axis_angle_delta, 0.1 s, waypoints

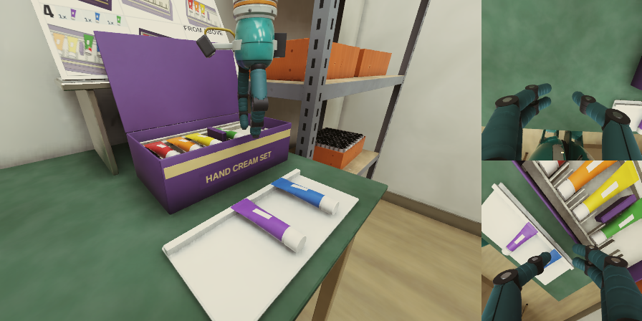R 485 -199 128, 1 -1 -100, 95 -31 1, 32, tips 0 -25 145, 12 24 147, -12 24 147. L 419 183 144, -1 0 -100, 32 -95 0, 31, tips 0 25 145, 12 -24 146, -12 -24 146. Base. Head -25 25. Camera 191 -39 215, 82 -38 -42, -42 -91 0

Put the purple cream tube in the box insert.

right position: -3.2 0.5 0.0; rotation: -0.02 0.01 1.00 22.3; gripper: 3.2; thumb: 0.0 0.0 0.0; index: 0.0 -0.1 0.0; middle: 0.0 0.0 0.0
left position: 0.1 -0.1 0.0; gripper: 3.1; thumb: 0.0 0.0 0.0; index: 0.0 0.0 0.0; middle: 0.0 0.0 0.0
base: 0.0 0.0 0.0
head: 0.1 0.0
